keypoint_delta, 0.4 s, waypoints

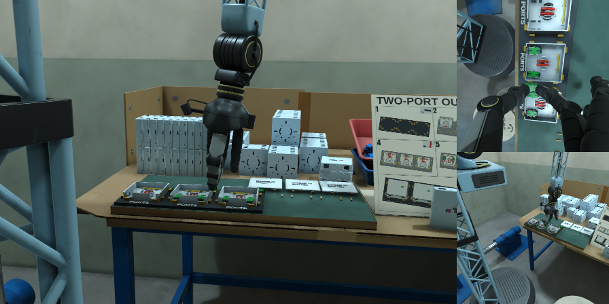R -27 251 895, -17 98 -7, 13 10 99, 10, tips 0 -19 176, 30 113 166, 0 15 179, -30 118 163. Base. Camera 339, 0 21 98, 100 -1 0

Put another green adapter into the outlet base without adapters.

R373502525483496504480495483t500503499i500500500m500495498r500501500
